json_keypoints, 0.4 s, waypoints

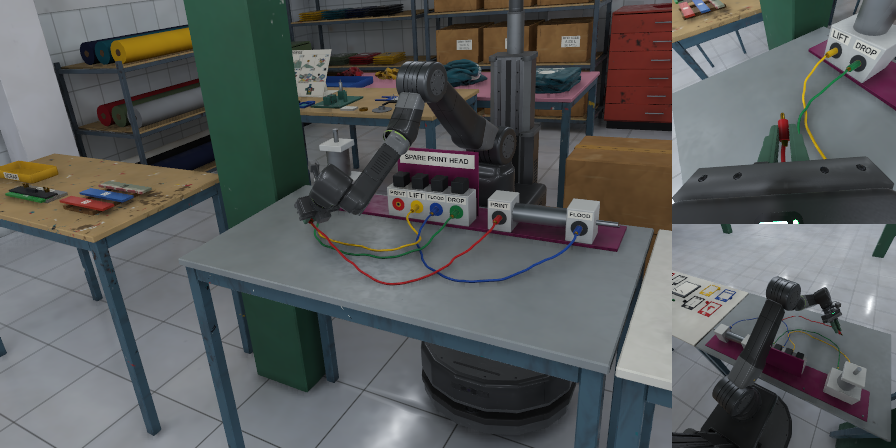R 617 -309 91, -38 -66 -65, -86 51 -1, 14. Base. Camera 1736 579 684, -75 -53 -40, -54 83 -11
{"arm": {"points": [662.9, -230.3, 168.4, 631.3, -317.8, 90.7, 602.2, -300.5, 90.5]}, "base": [0.0, 0.0, 0.000]}

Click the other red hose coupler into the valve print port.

{"arm": {"points": [613.7, -184.8, 162.3, 542.7, -243.7, 84.9, 531.7, -227.0, 84.9]}, "base": [0.1, 0.0, 0.000]}
